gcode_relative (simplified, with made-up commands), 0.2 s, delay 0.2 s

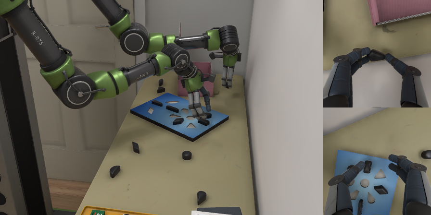R 565 143 881, 37 -15 -92, -30 -95 4, 54, tips 0 -37 145, 12 34 147, -12 34 147. L 650 431 880, 3 13 -99, 19 97 13, 33, tips 0 26 145, 12 -23 146, -12 -24 146. Base. Camera 599 -1012 1487, -14 88 -46, 99 16 0

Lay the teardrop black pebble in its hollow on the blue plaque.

T1 G91 G1 X0.6 Y-27.7 Z-0.8 A-5.1 B-5.8 C12.4 S53.3
T2 G91 G1 X-6.4 Y-18.1 Z-2.5 A-3.0 B-8.4 C13.5 S18.1
